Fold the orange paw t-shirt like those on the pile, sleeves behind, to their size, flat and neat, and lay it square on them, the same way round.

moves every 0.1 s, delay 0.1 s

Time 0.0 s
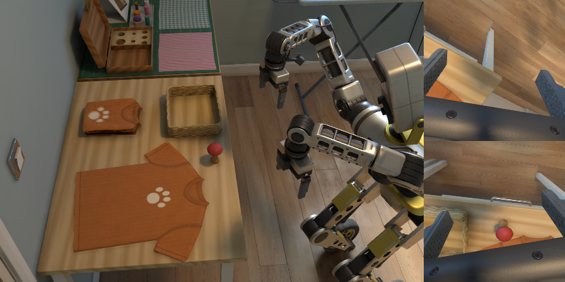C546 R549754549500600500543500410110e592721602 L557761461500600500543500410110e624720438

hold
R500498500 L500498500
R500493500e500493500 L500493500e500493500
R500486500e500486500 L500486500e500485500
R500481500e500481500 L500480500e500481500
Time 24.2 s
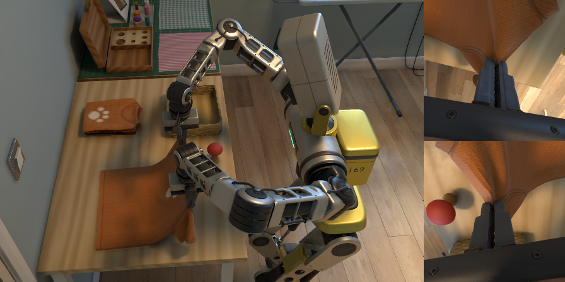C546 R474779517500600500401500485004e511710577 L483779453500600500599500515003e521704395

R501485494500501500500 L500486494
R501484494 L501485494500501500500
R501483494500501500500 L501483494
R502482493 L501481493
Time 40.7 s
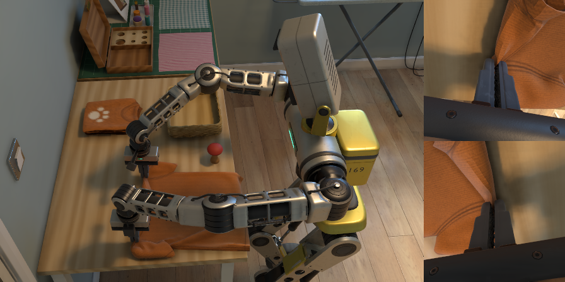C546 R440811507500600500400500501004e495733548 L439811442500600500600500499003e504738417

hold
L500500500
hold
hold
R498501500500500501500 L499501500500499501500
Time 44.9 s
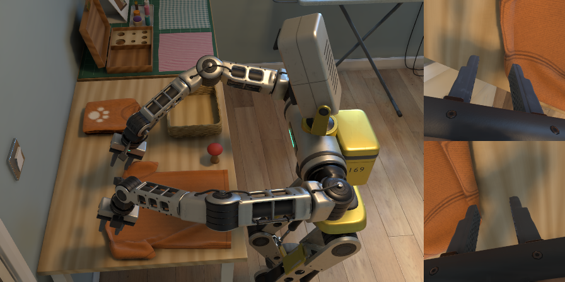C546 R418796506459591499409459497038e496726549 L420796441459591499591541502038e506728412

R500498500500500500503 L500498500500500500503
R500500500
hold
hold
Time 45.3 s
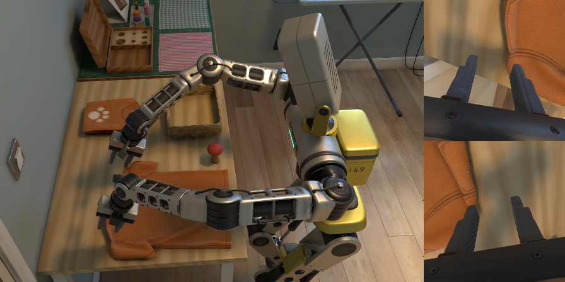C546 R418794506459591499409459497041e496725549 L420794441459591499591541502041e506727412

hold
hold
B501500500
B503500500
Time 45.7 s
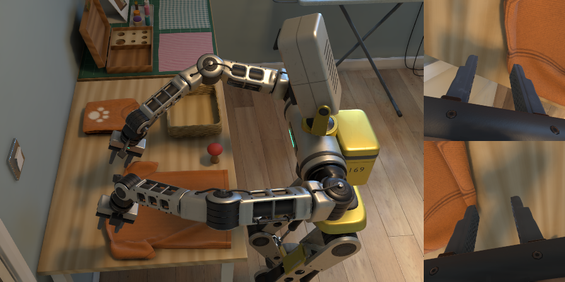C546 R418794506459591499409459497041e496725549 L420794441459591499591541502041e506727412

B506500500
B508500500
B509500500
B509500500
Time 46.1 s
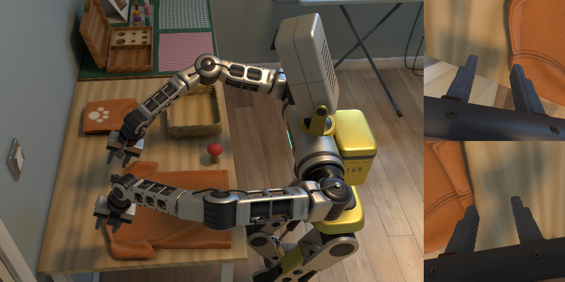C546 R416794506459591499409459497041e494725549 L418794441459591499591541502041e504727411

B509500500
B509500500
B508500500
B507500500
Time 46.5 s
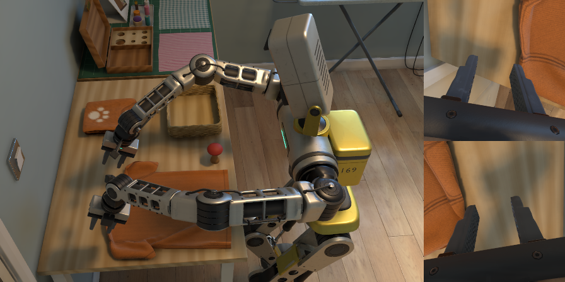C546 R412794506459591499409459497041e490725549 L414794441459591499591541502041e500727411

L500499500 B505500500
B503500500
hold
hold
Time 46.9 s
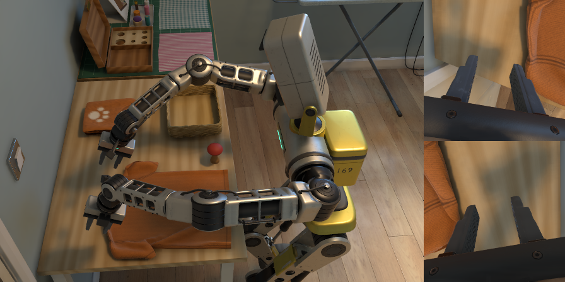C546 R410794505459591499409459497041e488725549 L412794440459591499591541502041e498727411

hold
hold
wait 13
R502500502499505499500 L502500499501495499500
R505501505498509498500 L504501497502490498500
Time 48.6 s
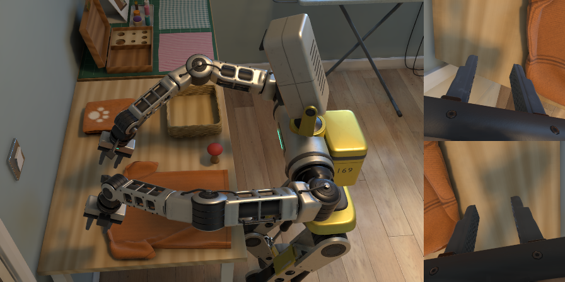C546 R410794506459591499409459498041e488725549 L412794440459591499591541503041e498727411

R506501506498511497500 L505501497503488498500
R506501506497512497500 L505501497503487497500
R507501505497512497500 L505501496503487497500
R507502506497513497500 L506502496503486497500
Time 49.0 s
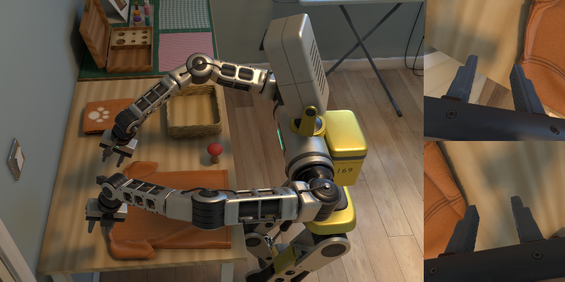C546 R412794508463593502408463515041e488724549 L414794439464593495590537522041e498727412

R508502507497514497500 L506501496503485497500
R508501507497514497500 L506501496503485497500
R508501507497515496500 L506501497503485497500
R508501507497515496500 L506502496503484497500
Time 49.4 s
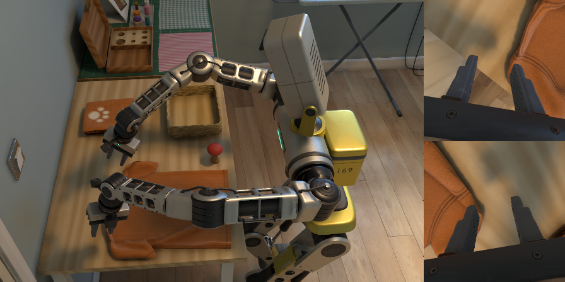C546 R416795511468595506412468536041e488724551 L417795437469595492584531544041e497726412

R508501507497515496500 L507502496503484497500
R508501508497515496500 L507502496504484496500
R508501507497516497500 L507501496504483496500
R509502507497516497500 L507502497503483497500
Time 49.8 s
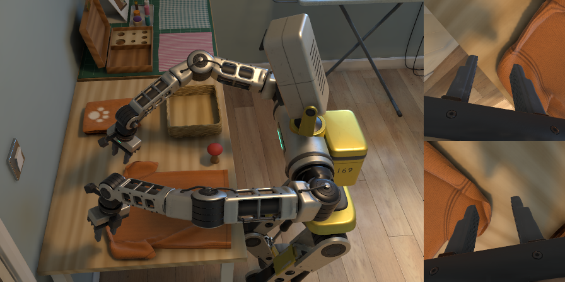C546 R419795515475597508422476558041e488723552 L419795435476597491572524565041e497727413

R509502507497516496500 L507501497503483497500
R509501507496516496503 L507501496504483497503
R508501507496515496500 L507501496504483497500
R508501507497515496500 L507501497504484496500
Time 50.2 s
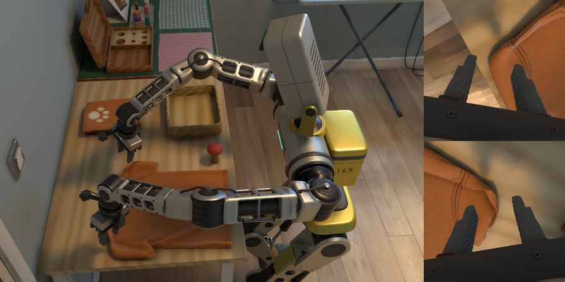C546 R423796518483598508437483576044e489723554 L423796434483598491553517583044e497727413

R508501506497515496500 L507501497503484496500
R508501506497515496500 L506502497503484497500
R508501507497515497500 L506502497503484497500
R508501506497515497500 L506501497504485497500
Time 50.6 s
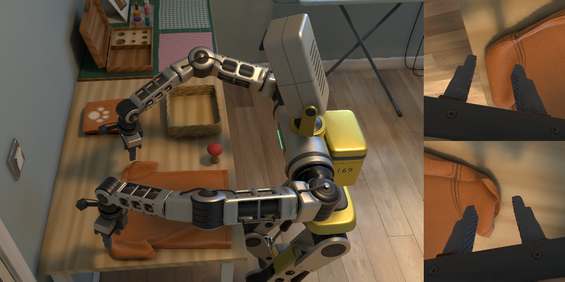C546 R427796521490599506456490589044e489723557 L425797432490599493531510594044e497728412

R508501506497514497500e502496505 L506501497504485497500
R507501505497513497500 L506501497503486497500
R507501505497512497500 L506501497503487497500
R507502505497512497500 L505501497503487497500
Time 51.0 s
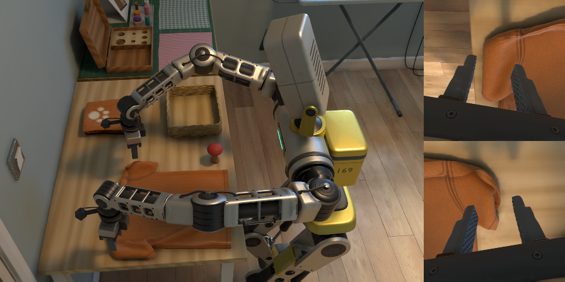C546 R430797523495600503476496597044e490722559 L428797431496600497510504599044e497728411

R506501505498512497500 L505501498502488498500
R505500504498510497500 L504501499502489498500
R503500502499506498500 L502500499
hold
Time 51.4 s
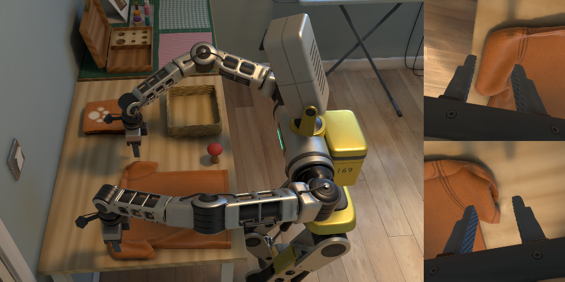C546 R432797525500600500492500600044e491722562 L430797430500600500492500600044e498728409

L500500500500500500500
hold
L501500501
R500500499 L506499505500501500500
R500500498500500500503 L510498509500502500500e503489495
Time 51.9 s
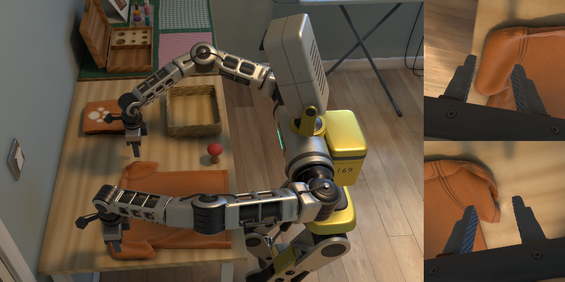C546 R432797525500600500492500600044e491723562 L430797431500600500492500600044e498728409

R500500497 L513498512500502500500
R500501497500500500506 L515498514500503500497
R500501497 L517498515500504500497
R500501497500500501503 L519497517500504500500
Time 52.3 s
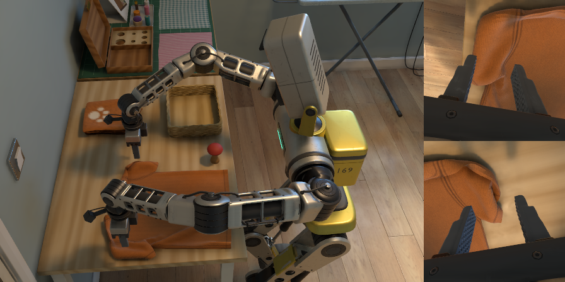C546 R433797524500600500492500600050e491723561 L436797436500600500496500600043e499724407

R500501496 L520497519500504500500
R499501496500500500503 L521498520500504499500
R499501495 L521499521500504499500
R500501495500500500503 L522499522501504500500
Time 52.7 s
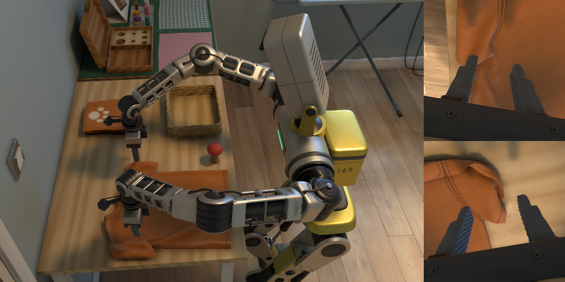C546 R432798522500600500492500600056e490723560 L444795444500600500502500600041e501719405

R500501495 L524498523501505500500
R499501495500500500504 L525499523500505500497
R499502495 L525499524500505500500
R499502495500501500503 L526499525500505499500
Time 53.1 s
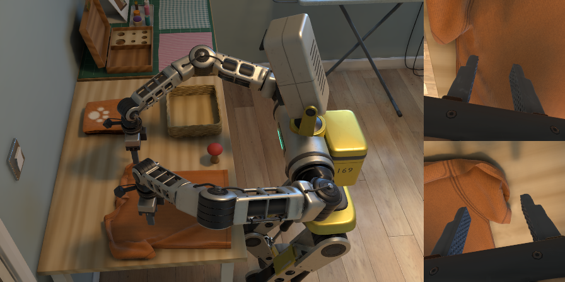C546 R432798520500600500492500600063e490723558 L455795454499600500509500600038e502715405

R499502494 L526500526500506499500e500491512
R499502494499500500504 L526500526500506500500
R500502494 L527500526500506500500
R500502493500500500505 L527500527500506500497
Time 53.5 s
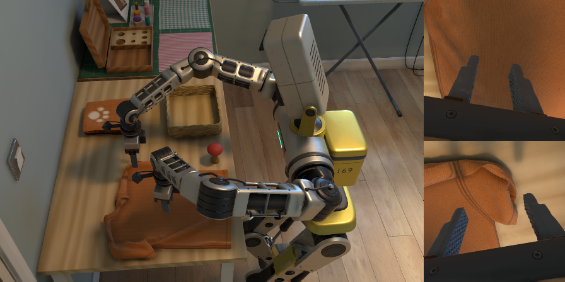C546 R432799518500600500493500600070e489724557 L466795465500600500518500598038e502711410

R499502493 L527500527500506499500
R499503494500501500504 L527501527500505499500
R499503493 L528502528500505500500
R499502493500500500505 L528502528501506500500
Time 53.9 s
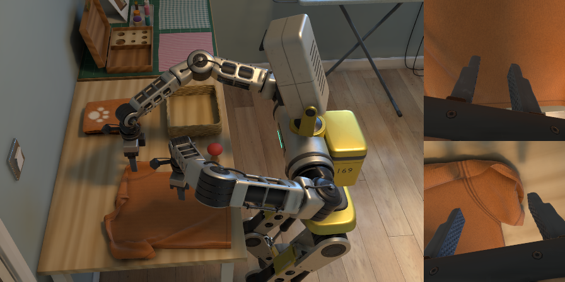C546 R432800515500600500494500600079e489725554 L478795477500600499526500597035e501709417

R499502493 L528503527501506500500
R499503492500500500504 L527505527500506500500
R499503492 L526505527500506500500
R499503494500501501503 L525506525500505499497
